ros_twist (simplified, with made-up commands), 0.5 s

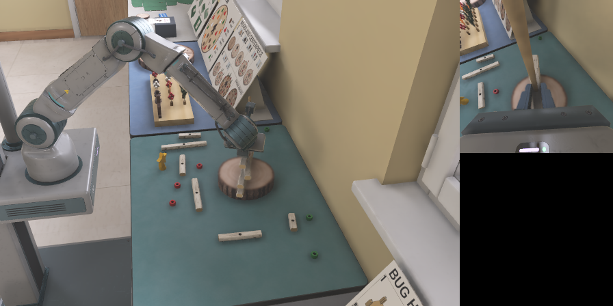R 641 -65 142, 25 66 -71, 93 -36 0, 18. Camera 385 -1111 910, 15 79 -59, 98 -18 2

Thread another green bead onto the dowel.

twist: {linear: {x: -0.002, y: -0.022, z: 0.009}, angular: {x: 0.00, y: -0.01, z: 0.00}}
gripper: {position: 0.042}
